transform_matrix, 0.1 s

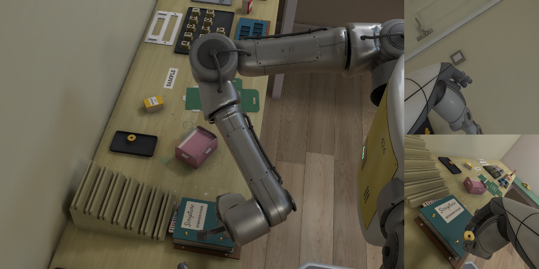R 402 30 91, 0 -1 -100, 28 -96 0, 15, tips 16 36 134, 26 68 135, 7 66 134, -11 47 60. L 486 331 371, 79 -60 12, -61 -80 -2, 104, tips 9 10 133, 25 -112 135, 6 -113 135, -11 -113 131. Base. Camera 360 665 1176, 10 -64 -76, -98 -17 1
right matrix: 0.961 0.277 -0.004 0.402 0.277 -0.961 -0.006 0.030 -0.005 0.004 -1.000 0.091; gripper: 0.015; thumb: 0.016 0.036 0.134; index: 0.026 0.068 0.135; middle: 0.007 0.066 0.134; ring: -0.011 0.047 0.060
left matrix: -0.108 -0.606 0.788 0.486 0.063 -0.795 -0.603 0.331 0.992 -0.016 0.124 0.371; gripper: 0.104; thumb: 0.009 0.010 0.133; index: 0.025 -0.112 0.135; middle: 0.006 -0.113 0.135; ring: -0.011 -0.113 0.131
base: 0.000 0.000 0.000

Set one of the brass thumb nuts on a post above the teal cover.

right matrix: 0.929 0.370 -0.004 0.396 0.370 -0.929 -0.008 0.037 -0.007 0.006 -1.000 0.091; gripper: 0.000; thumb: 0.017 0.055 0.127; index: 0.024 0.055 0.131; middle: 0.007 0.059 0.131
left matrix: -0.109 -0.606 0.788 0.486 0.062 -0.795 -0.604 0.331 0.992 -0.017 0.124 0.371
